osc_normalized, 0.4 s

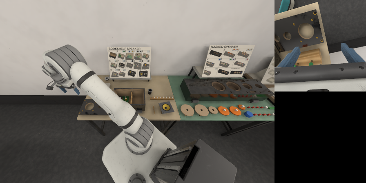R 679 150 228, 0 0 -100, 80 59 1, 106. Base. Head -45 51. Camera -22 96 806, 45 -44 -78, -70 -71 0

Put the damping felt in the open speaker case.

[0.195, -0.560, 0.091, 0.003, 0.000, -0.437, -0.92, 0.000, 0.000, 0.000, 0.000, 0.000]
